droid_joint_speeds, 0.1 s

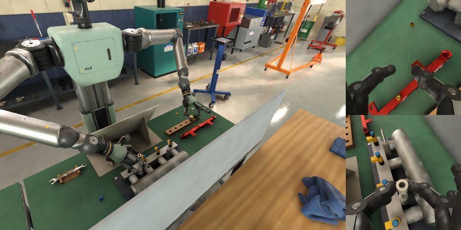R joints 82 49 -109 106 -20 5 158, 548 -44 180, 23 73 -64, 96 -27 3, 11, tips 0 -17 144, 23 78 145, 0 12 145, -23 78 145. L joints 79 96 -123 120 1 -13 130, 476 410 140, 71 -21 -67, -60 -67 -43, 23, tips 0 21 145, 23 -100 132, 0 -20 147, -23 -102 129. Torso joints 876. Base. Camera 1022 -284 833, -58 54 -61, 65 76 5

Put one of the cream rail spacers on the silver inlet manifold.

[-0.19, 0.04, -0.02, -0.06, 0.21, 0.00, -0.22, 1.00, 0.000, 0.000, 0.000, 0.000, 0.000, 0.000, 0.000, 0.000, 0.000, 0.000, 0.000, 0.000, 0.00, 0.00, 0.00, 0.00, 0.00, 0.00, 0.00, 0.81, 0.000, 0.000, 0.000, 0.000, 0.000, 0.000, 0.000, 0.000, 0.000, 0.000, 0.000, 0.000, 0.000, 0.000, 0.000, 0.00]
